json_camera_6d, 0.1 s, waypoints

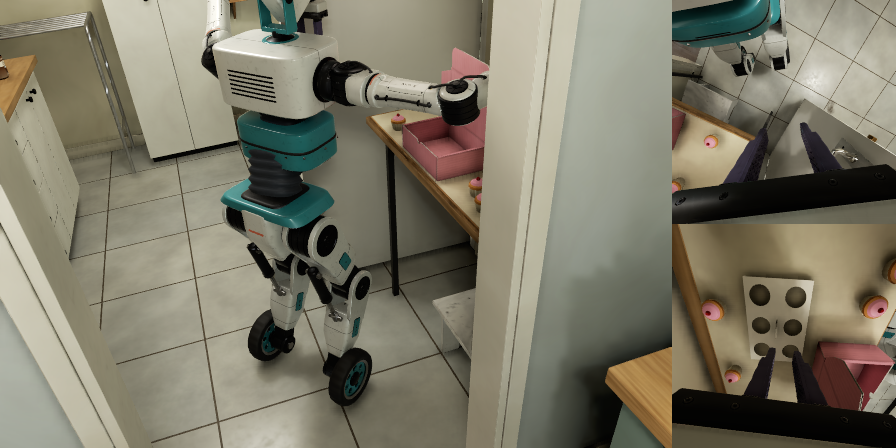R 529 -273 1518, 2 63 77, -97 18 -13, 29. L -79 -565 1859, 9 83 55, -80 -27 54, 55. Base. Camera 1679, -9 -83 -56
{"right": {"position": [0.529, -0.273, 1.518], "rotation": [0.226, 0.752, -0.619, -0.974, 0.185, -0.130], "gripper": 0.029}, "left": {"position": [-0.079, -0.565, 1.859], "rotation": [-0.597, 0.491, -0.634, -0.797, -0.272, 0.540], "gripper": 0.055}, "base": [0.000, 0.000, 0.000]}

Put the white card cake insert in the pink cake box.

{"right": {"position": [0.544, -0.254, 1.531], "rotation": [0.196, 0.762, -0.618, -0.980, 0.173, -0.098], "gripper": 0.029}, "left": {"position": [-0.079, -0.566, 1.858], "rotation": [-0.597, 0.492, -0.634, -0.797, -0.274, 0.538], "gripper": 0.055}, "base": [0.000, 0.000, 0.000]}
